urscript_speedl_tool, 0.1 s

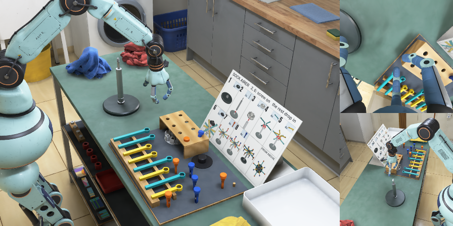R -44 1017 1613, 6 99 8, 59 3 -80, 85, tips 0 -105 132, 19 11 146, -20 12 146. Base. Camera 1158, 0 56 83, 100 0 0

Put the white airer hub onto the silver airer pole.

speedl(in_tool([-0.057, 0.168, 0.015, 0.24, 0.40, 2.06]), a=5)
rq_move(97)
set_thumb([0.000, -0.014, -0.012])
set_index([0.000, 0.000, 0.000])
set_middle([0.000, 0.000, 0.000])
set_base([0.000, 0.000, 0.00])
